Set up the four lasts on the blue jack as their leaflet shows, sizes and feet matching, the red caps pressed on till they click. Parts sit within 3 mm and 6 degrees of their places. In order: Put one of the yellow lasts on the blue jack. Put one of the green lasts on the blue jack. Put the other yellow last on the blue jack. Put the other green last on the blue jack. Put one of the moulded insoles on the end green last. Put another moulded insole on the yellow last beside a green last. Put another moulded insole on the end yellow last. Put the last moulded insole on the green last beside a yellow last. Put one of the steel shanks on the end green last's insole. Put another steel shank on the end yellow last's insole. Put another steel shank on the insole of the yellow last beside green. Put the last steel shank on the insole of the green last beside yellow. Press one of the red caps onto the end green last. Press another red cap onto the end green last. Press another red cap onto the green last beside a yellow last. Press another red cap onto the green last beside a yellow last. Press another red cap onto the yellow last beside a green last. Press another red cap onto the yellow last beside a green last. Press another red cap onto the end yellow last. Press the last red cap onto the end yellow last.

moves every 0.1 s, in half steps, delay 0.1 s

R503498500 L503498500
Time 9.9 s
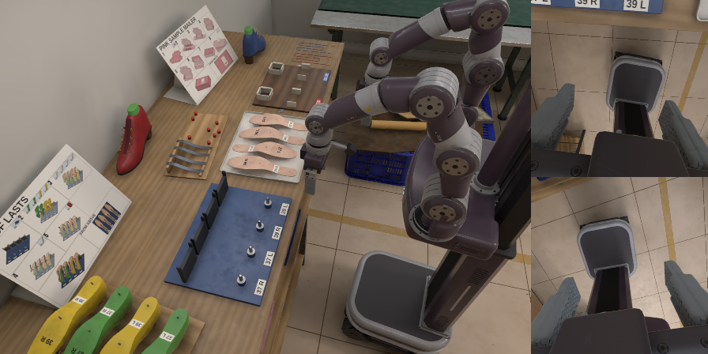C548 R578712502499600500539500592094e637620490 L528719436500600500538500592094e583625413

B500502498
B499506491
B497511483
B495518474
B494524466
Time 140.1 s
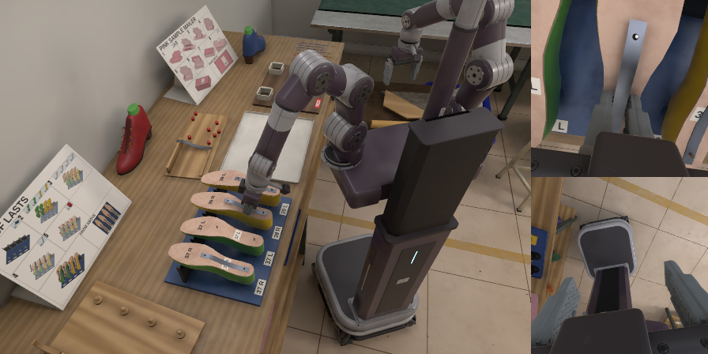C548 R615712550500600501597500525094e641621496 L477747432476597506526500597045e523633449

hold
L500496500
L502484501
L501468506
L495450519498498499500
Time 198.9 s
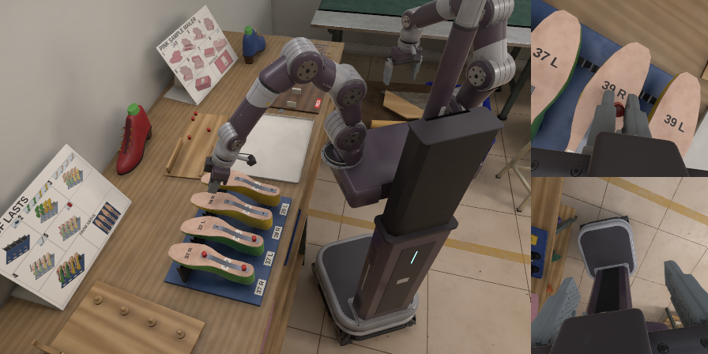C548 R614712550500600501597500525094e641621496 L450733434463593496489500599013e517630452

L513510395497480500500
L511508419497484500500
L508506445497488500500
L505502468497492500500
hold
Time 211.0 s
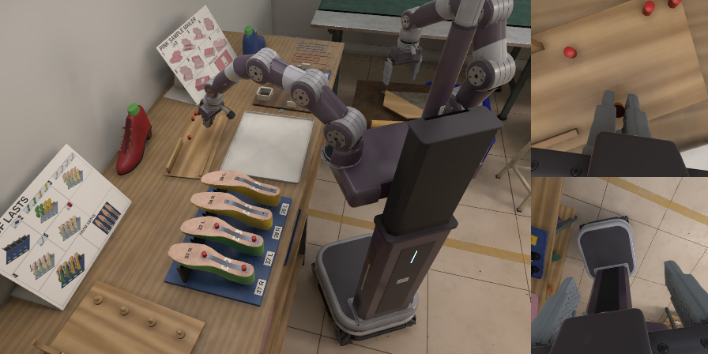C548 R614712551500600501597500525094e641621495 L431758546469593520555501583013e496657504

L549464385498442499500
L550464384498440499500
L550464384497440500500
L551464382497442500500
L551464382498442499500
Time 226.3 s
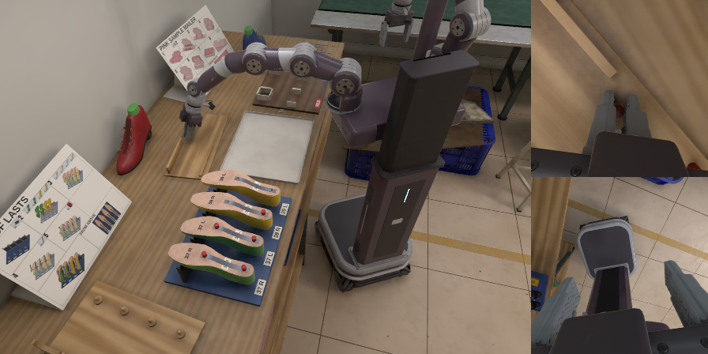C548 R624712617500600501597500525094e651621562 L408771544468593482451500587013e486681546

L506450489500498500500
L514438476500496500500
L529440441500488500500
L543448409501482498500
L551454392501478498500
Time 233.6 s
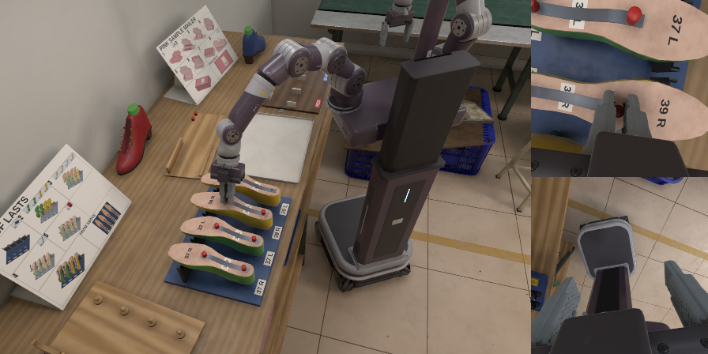C548 R624712617500600501597500525094e651621562 L461740434489593464404500528013e512650493

L500494503
hold
hold
L500498503
L500500503
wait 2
L500502503500500500533
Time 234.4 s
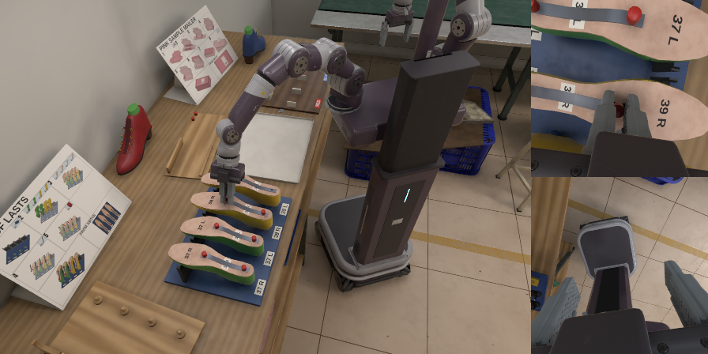C548 R624712617500600501597500525094e651621562 L461741434489593464404500528013e512650493

hold
hold
hold
L503488503
L503476503
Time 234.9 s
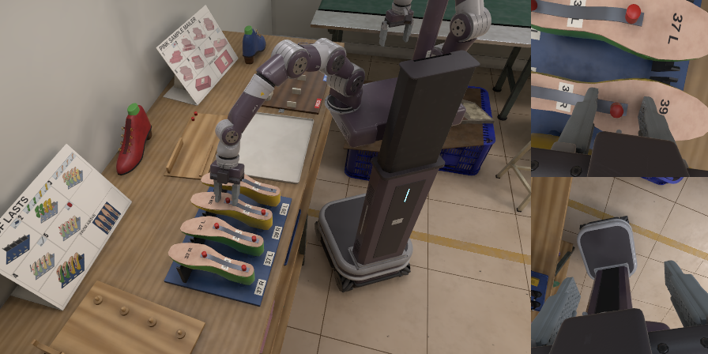C548 R624712617500600501597500525094e651621562 L461741435489593464404500528046e513650494

L499466514500502500500
L491460534500506500500
L478468562500514500500
L468488590500520500500
L462502608500522500500
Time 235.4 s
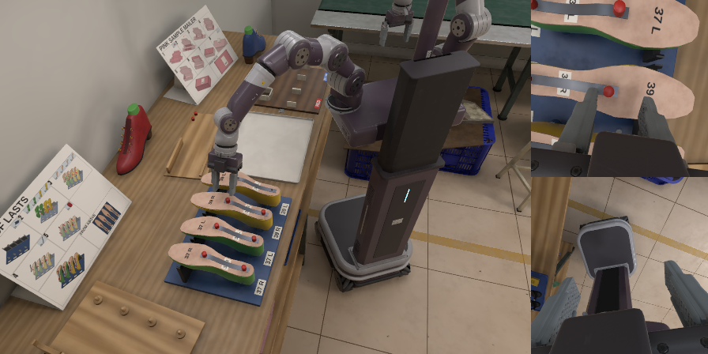C548 R624712617500600501597500525094e651621562 L457733444486592464406499535046e513644501

L460508617501524498500
L457510620501526498500
L459510621502526501500
L459514621502526501500
L459518618503526500500
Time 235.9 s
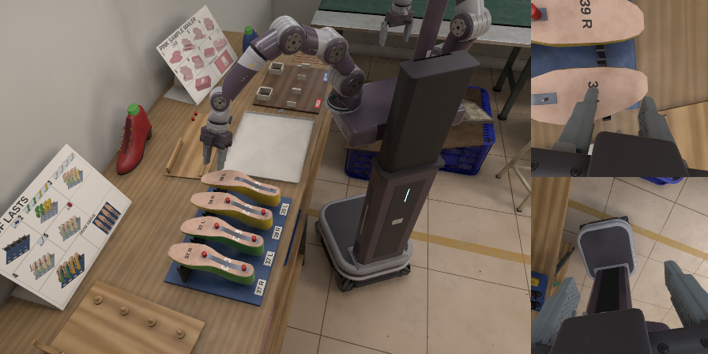C548 R624712617500600501597500525094e651621562 L445736475479592468417500555046e510642515

L459524618503526500500
L457528620502524501500
L457530617502524501500
Re500502500 L460530617500526500500e467522550
L459530618500526500500
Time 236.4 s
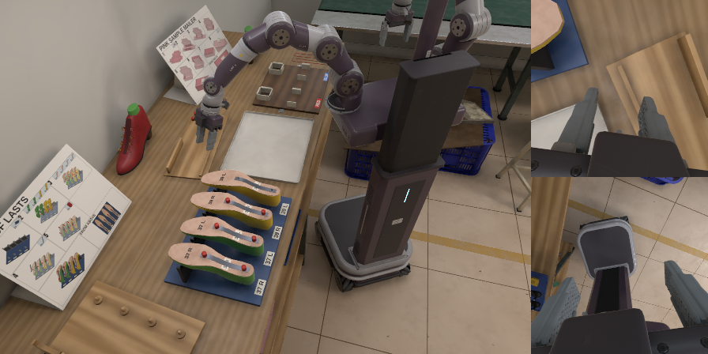C548 R624712617500600501597500525094e651621562 L434742503473593473429500571046e504646526

L459530618502526501500
L460530617502526501500
L460528617502526501500
L459530618502526501500
L459530618502526501500
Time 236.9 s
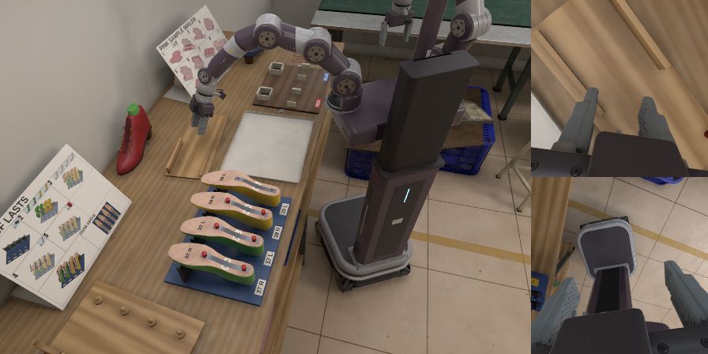C548 R624712617500600501597500525094e651621562 L421751537468593481450501587046e495657544

L461530615502524501500
L462528611502524501500
L466524599502522501500
L473518581502518501500
L479514561503514503500
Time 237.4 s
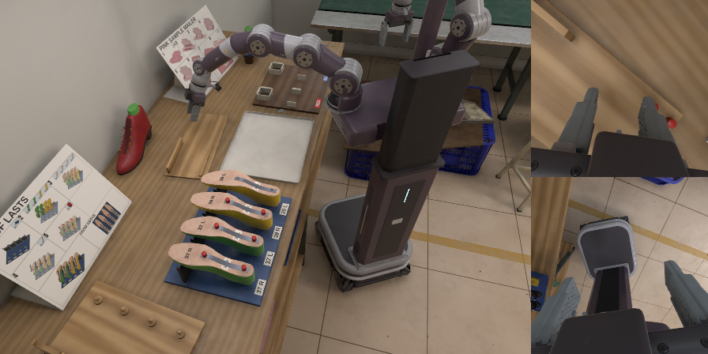C548 R624712617500600501597500525094e651621562 L411759566465593488469501595046e490674556

L485510544503512503500
L490506528
L497502513
hold
hold
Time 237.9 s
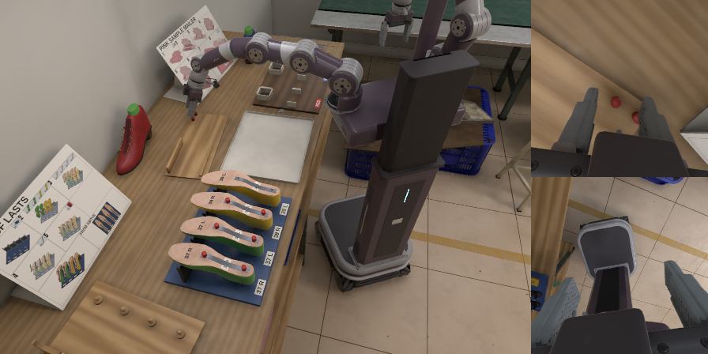C548 R624712617500600501597500525094e651621562 L407761574464593491475500597046e489680559

hold
hold
hold
L501496496
hold
hold
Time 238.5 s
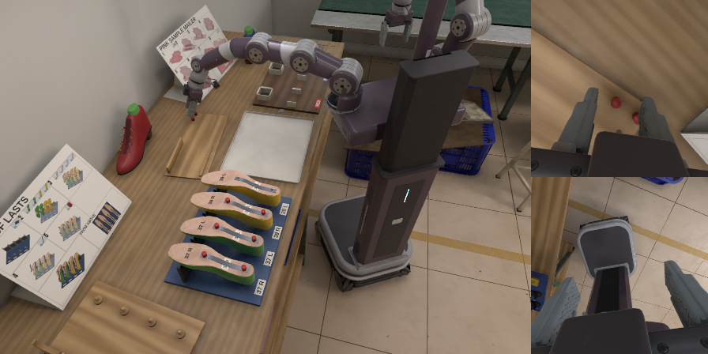C548 R624712617500600501597500525094e651621562 L407761574463593491475499597046e489679559

hold
L504504498500496500481
L504512498500490500500
L503526500500482500500
L501538498500480500500
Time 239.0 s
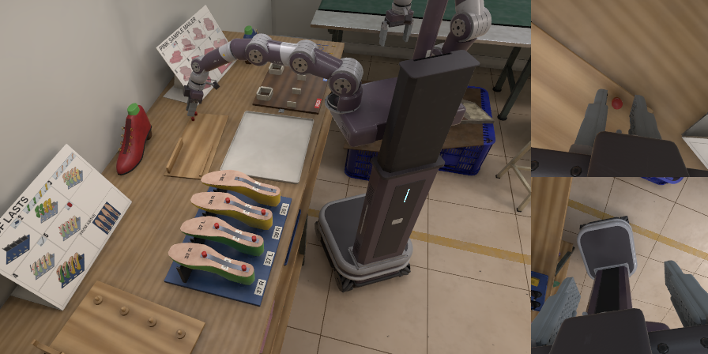C548 R624712617500600501597500525094e651621562 L407763574464593489470500595027e489681560

L503538497500486500500
L501528498
L503512500
L503502500
hold
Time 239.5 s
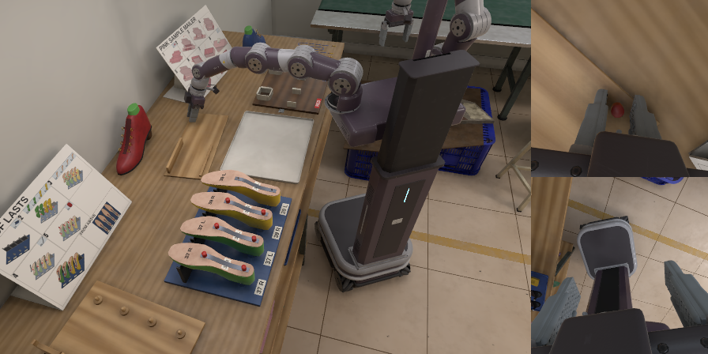C548 R624712617500600501597500525094e651621562 L407771574466593486462500593027e488690561

hold
L501496498499500502473
hold
hold
L504498498
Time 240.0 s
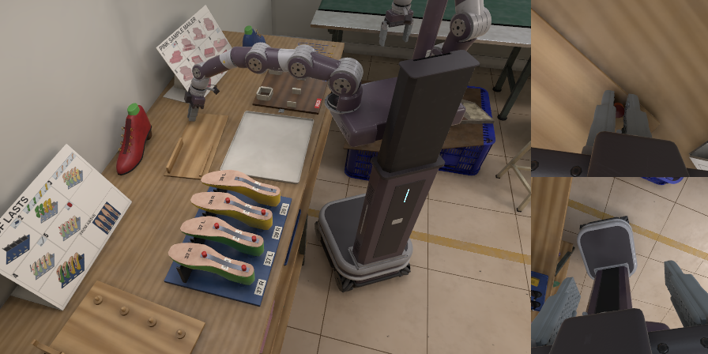C548 R624712617500600501597500525094e651621562 L407771574465593486462500593013e488690561

L504496498
L503484500
L503468497
L509450489500498500500
L520440472501494498500
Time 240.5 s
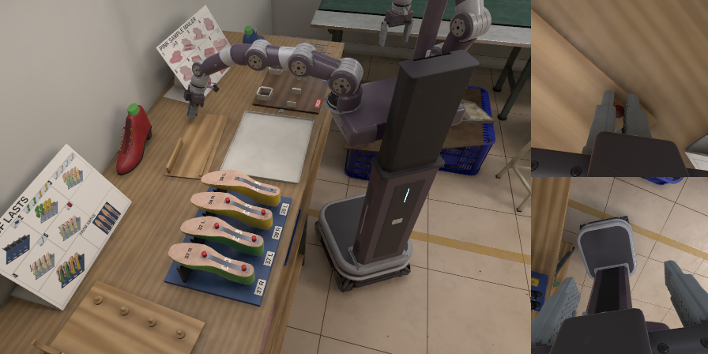C548 R624712617500600501597500525094e651621562 L408767573465593486462500593013e488687561

L541448443501484498500
L562466411500476500500
L573474394498472499500
L576474389500472497500
L576474389500470497500
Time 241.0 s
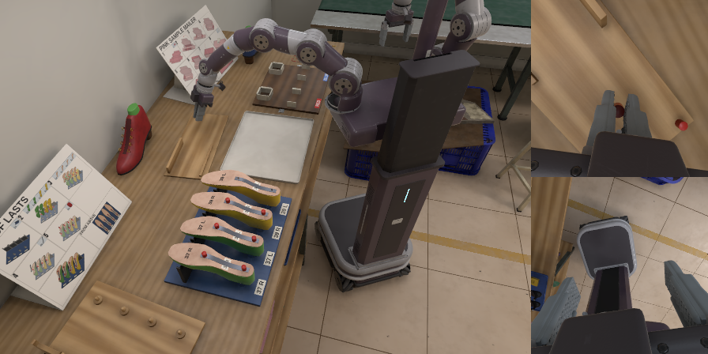C548 R624712617500600501597500525094e651621562 L421757554467592481447499585013e494664553

L576474389498470499500
L576474389498470499500
L576474389500470497500
L576474389500470497500
L578474391497470497500
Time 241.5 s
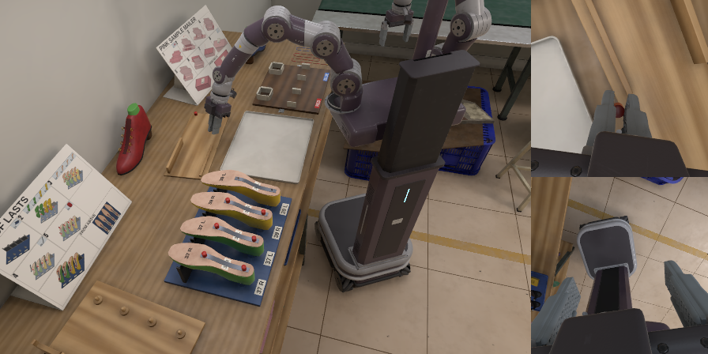C548 R624712617500600501597500525094e651621562 L441750526474593474426498568013e504648539

L578474391498470499500
L578474391498470499500
Re501500498 L578476391498470499500e536466452
L577474392498470499500
L577474392498470499500
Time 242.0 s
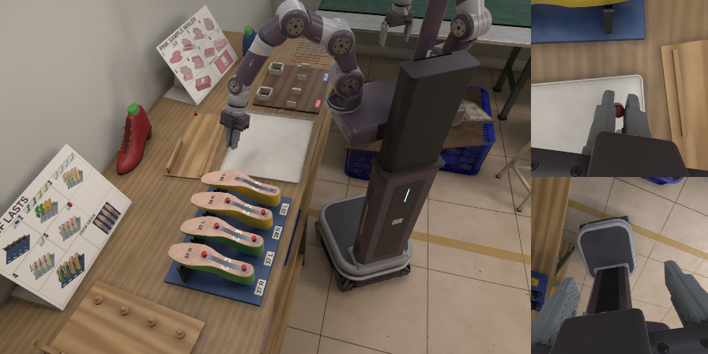C548 R624712617500600501597500525094e651622562 L464743495482593468410498544013e518636524

L578474391497470497500
L579476392497470497500
L578478393498470499500
L577488395498472499500
L572500398498472499500
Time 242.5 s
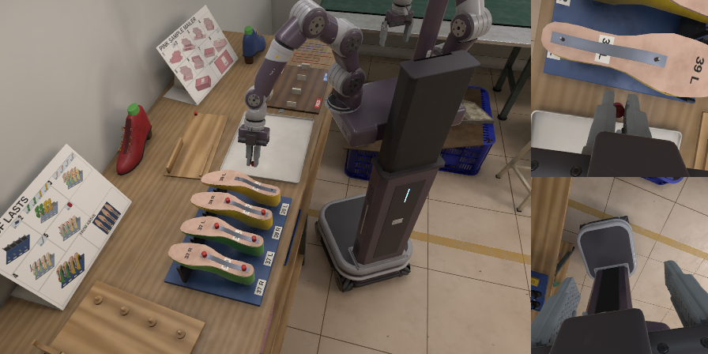C548 R624712617500600501597500525094e651621562 L484738467492593464402499519013e528632512

L563510412498476499500
L552514429498480499500
L537512450498486499500
L524508468498490499500
L513504484
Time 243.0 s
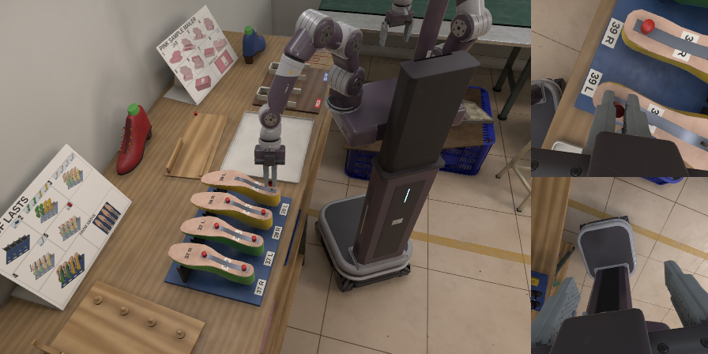C548 R624712617500600501597500525094e651621562 L496742450498593464400499503013e530635503

hold
hold
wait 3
L502498504
hold
hold
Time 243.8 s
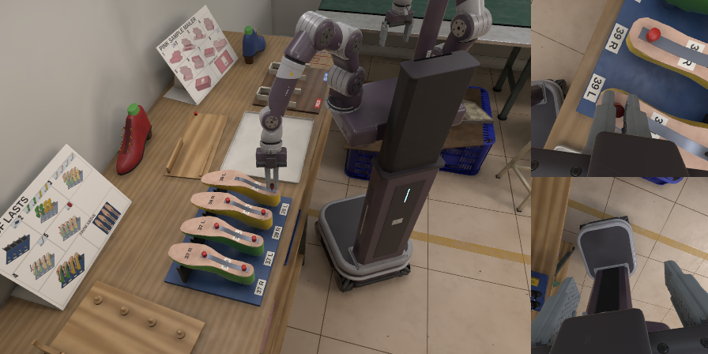C548 R624712617500600501597500525094e651621562 L497742450499593463400499502013e530635503

hold
L501506506
L499512507
hold
L500500503
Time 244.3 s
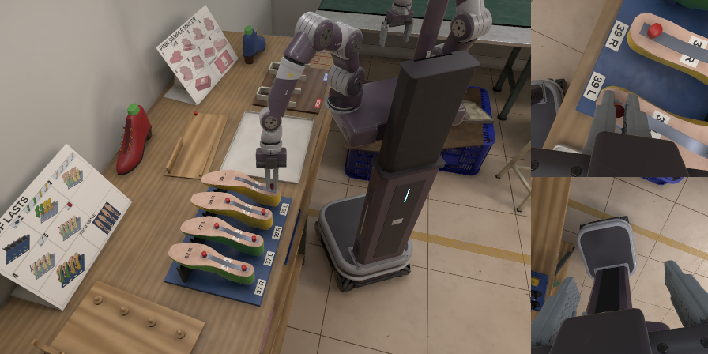C548 R624712617500600501597500525094e651621562 L496744450499593463400500502013e529636502

hold
hold
L502502501
L502508501
L502510501
L500510503
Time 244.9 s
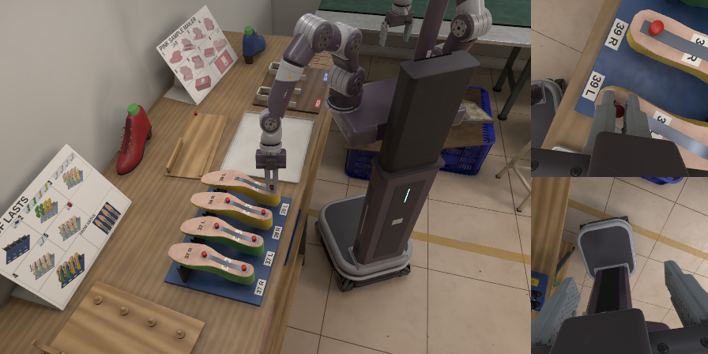C548 R624712617500600501597500525094e651621562 L496745451499593463400499502013e528637502

hold
L502500501
hold
hold
L502504501
L502510501
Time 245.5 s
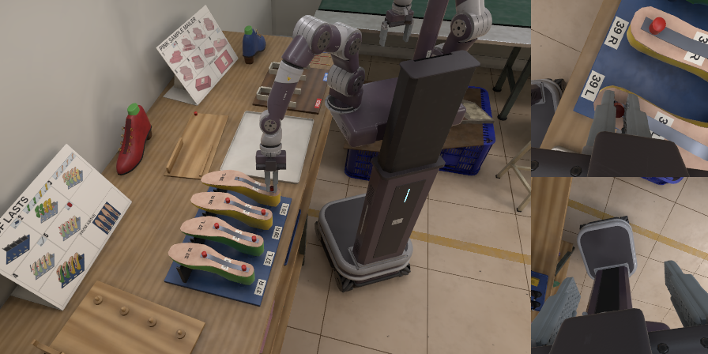C548 R624712617500600501597500525094e651621562 L496746451499593463400499502013e528638502

L502514501
L502520501
hold
hold
L502514501
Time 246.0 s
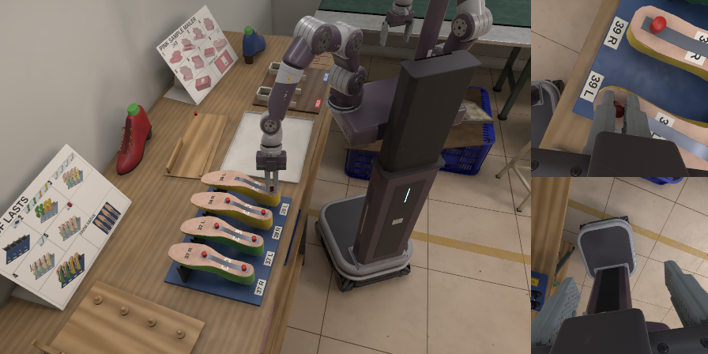C548 R624712617499600501597500525094e651621562 L496747451498593463400499502013e528638502

L502506501
L502500501
L502496501
L502494501
hold
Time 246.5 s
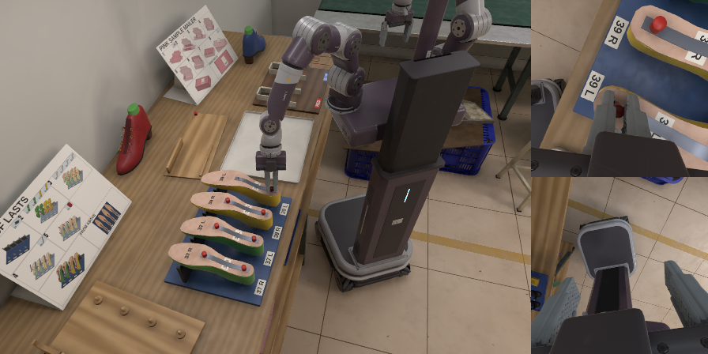C548 R624712617500600501597500525094e651622562 L496747451499593463400500502013e528638502

hold
hold
L503500503
L503502503
hold
hold
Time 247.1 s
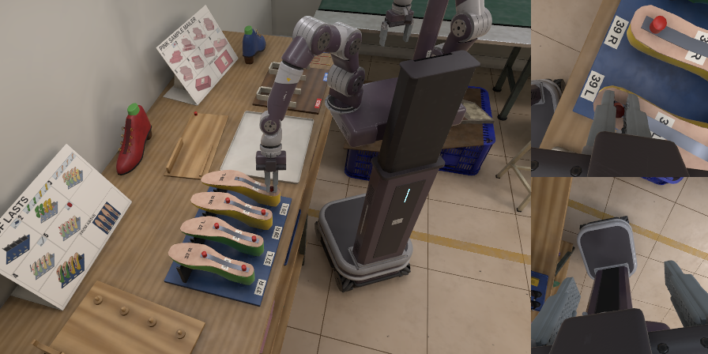C548 R624712617500600501597500525094e651621562 L496747451498593463400499502013e528638502

hold
L503500500500500500533
hold
L502500501
hold
L500490503
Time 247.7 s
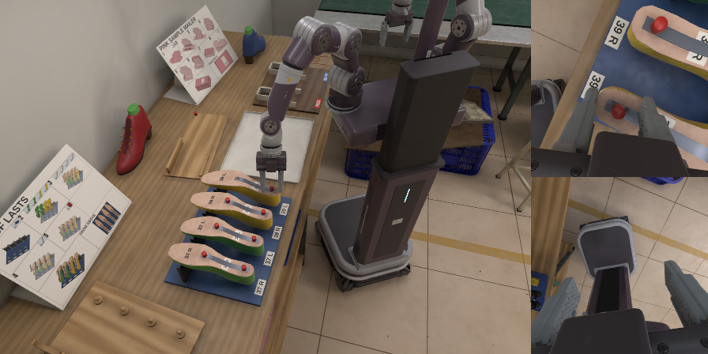C548 R624712617500600501597500525094e651621562 L496747451499593463400499502046e528638502

L500476503
L494462513500504500500
L482452532500510500500
L466456558500520500500
L448470584500528500500
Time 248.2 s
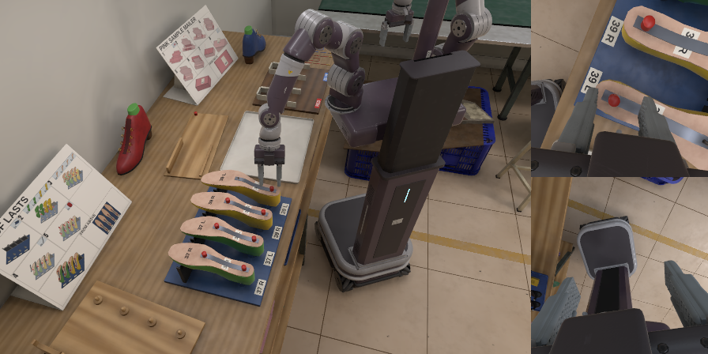C548 R624712617500600501597500525094e651621562 L494740454497593463400499505046e530634505

L434490604500534500500
L430506613501538498500
L430516613503538500500
L430522613502538501500
L430524613502538501500
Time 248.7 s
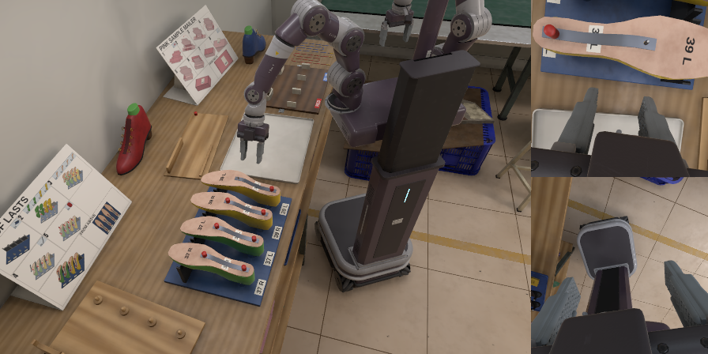C548 R624712617500600501597500525094e651621562 L477738479487593465406500535046e526632518

L428524614502538501500
Re500500500 L430526616502538501500e453518542
L430526616502540501500
L430524616503540500500
L431522614504538501500
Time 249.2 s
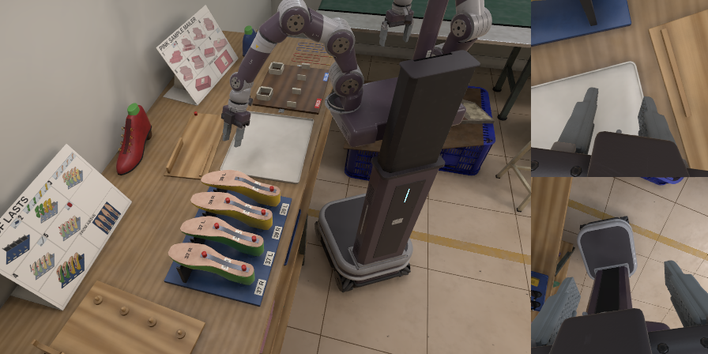C548 R624712617500600501597500525094e651622562 L455745512475593472426501568046e513639532

L431524614503538503500
L431524614502540501500
L433524615502540501500
L433522615502538501500
L433522615502538501500
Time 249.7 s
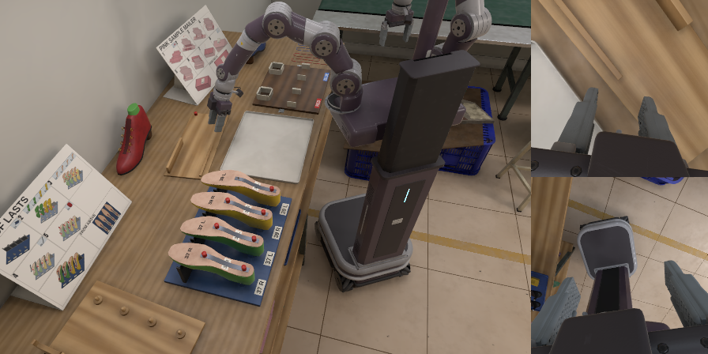C548 R624712617500600501597500525094e651622562 L438751539468593482451500587046e504647543

L433522615502538501500
L434522611503538503500
L436522608503538503500
L445518597502534501500
L454514579500526503500
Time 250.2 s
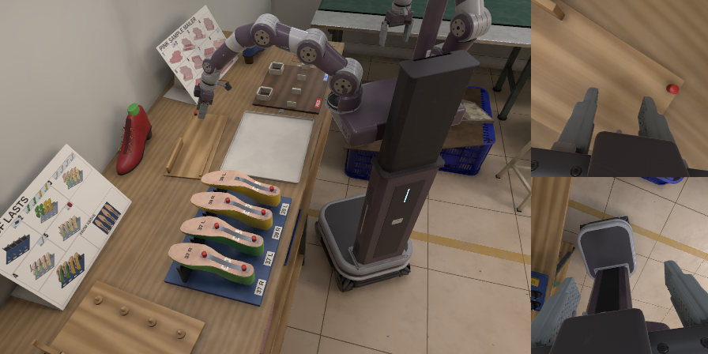C548 R624712617500600501597500525094e651622562 L418758571464593495486500599046e493667557

L465512562502520504500
L474508548503518503500
L484504533502512501500
L492502514502506501500
hold
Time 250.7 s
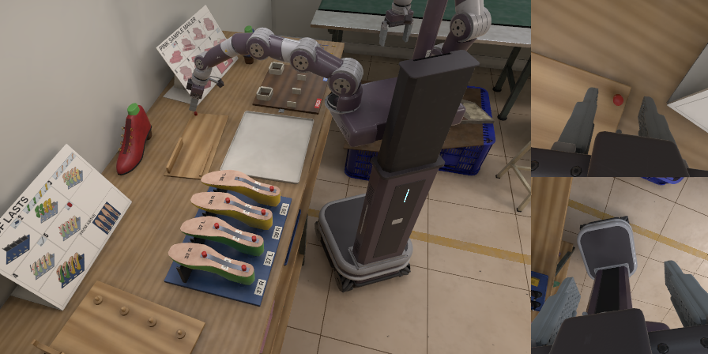C548 R624712617500600501597500525094e651622562 L410761584463593500501500600046e490678562

hold
hold
L503496500
L503498500500500500481
L501506498
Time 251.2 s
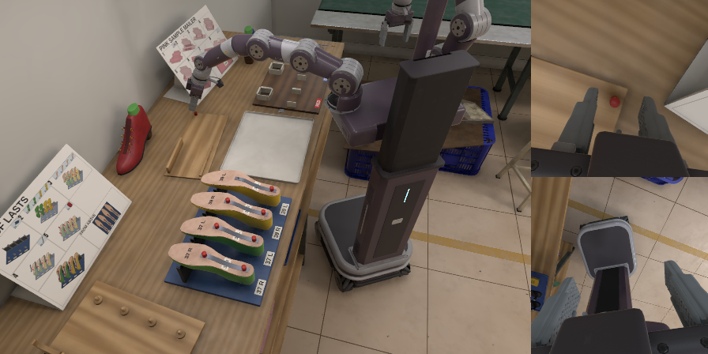C548 R624712617500600501597500525094e651622562 L409761584463593501502499600044e490678562

L501518496
L501530496
L501536496
L503532497
L504522498
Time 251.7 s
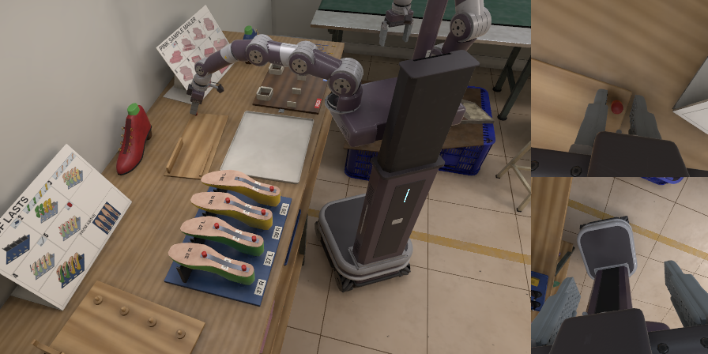C548 R624712617500600501597500525094e651622562 L409769584463593501502500600027e489684562

L503510500
hold
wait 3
L503496497
L504496495
hold
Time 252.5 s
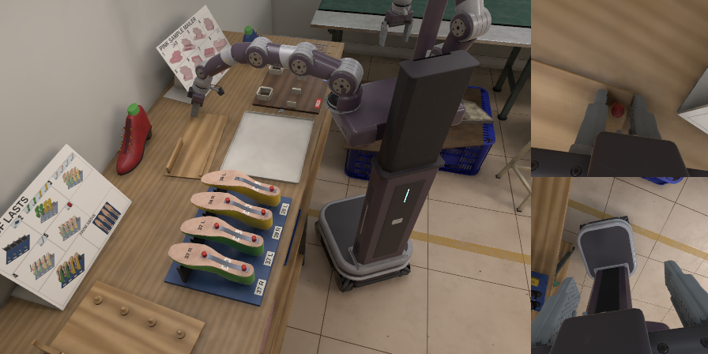C548 R624712617500600501597500525094e651622562 L409771584463593501502499600027e489685562

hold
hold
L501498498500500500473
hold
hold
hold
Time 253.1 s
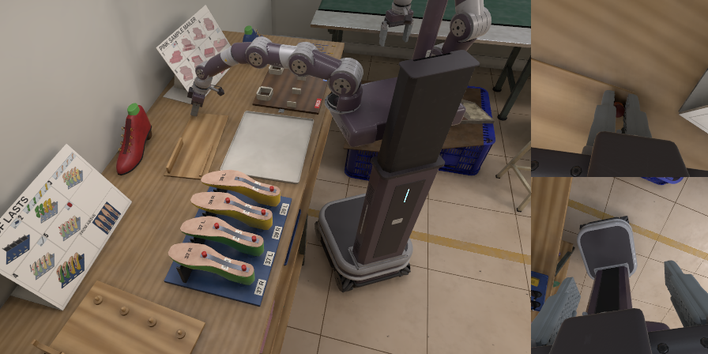C548 R624712617500600501597500525094e651622562 L409771583463593501502499600013e489685562

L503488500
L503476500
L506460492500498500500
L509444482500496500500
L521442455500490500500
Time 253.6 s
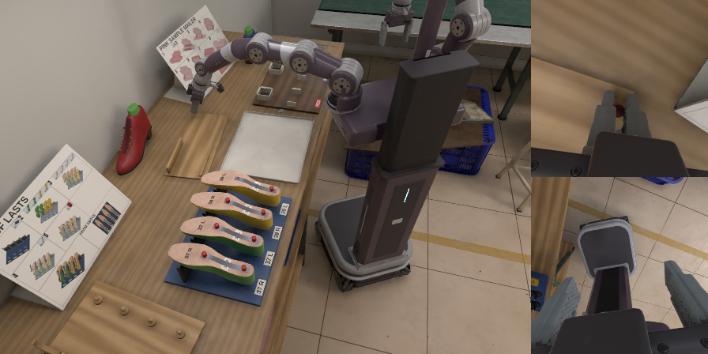C548 R624712617500600501597500525094e651622562 L410764582463593501500499600013e490677561

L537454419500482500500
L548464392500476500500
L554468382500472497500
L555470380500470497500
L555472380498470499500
